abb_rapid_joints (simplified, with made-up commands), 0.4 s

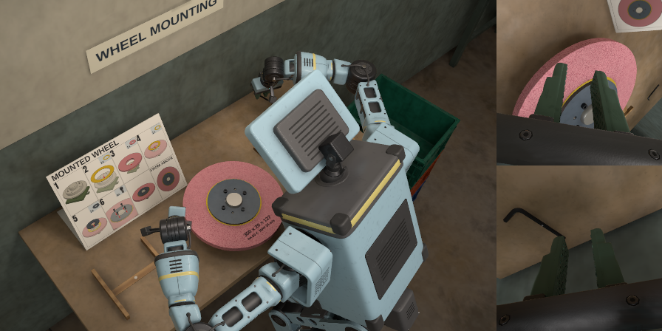R joints 122 53 -93 91 -105 81 -112, 614 -364 106, 28 -14 -95, 48 88 1, 24. L joints 111 85 -70 127 -78 64 -103, 449 303 193, 37 -46 -81, 45 -67 59, 25. Torso joints 373. Base. Camera -183 931 1733, 31 -49 -81, -79 -61 6
T_ROB_R: MoveAbsJ [121.5,52.8,-93.0,90.6,-105.4,81.0,-112.1], v10, fine, tool0;
T_ROB_R: g_MoveTo 24.1;
T_ROB_L: MoveAbsJ [111.1,84.8,-69.9,127.0,-78.2,64.1,-103.1], v10, fine, tool0;
T_ROB_L: g_MoveTo 25.1;
Set_torso [373.1];
Set_base [0.0,0.0,0.0];

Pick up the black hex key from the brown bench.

T_ROB_R: MoveAbsJ [119.3,56.9,-91.9,84.9,-102.8,72.1,-139.4], v150, fine, tool0;
Set_base [-0.1,0.0,0.0];
